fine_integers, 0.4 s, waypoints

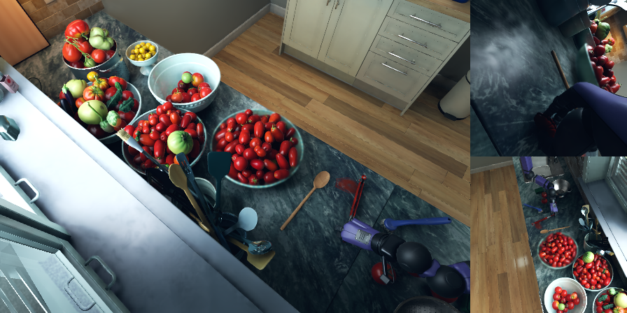R 359 124 18, 10 -36 -93, 97 24 1, 12, tips 16 37 118, 23 67 122, 6 60 119, -8 29 69, -16 30 60. Base. Camera 505 528 929, 33 -38 -86, -78 -63 -1
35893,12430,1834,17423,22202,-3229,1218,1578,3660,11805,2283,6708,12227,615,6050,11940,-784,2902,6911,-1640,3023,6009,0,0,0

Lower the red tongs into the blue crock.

35898,12444,2139,17432,22196,-3227,0,1488,3880,11942,2262,6412,12220,604,5252,11936,-770,2841,6314,-1634,3021,5733,0,0,0
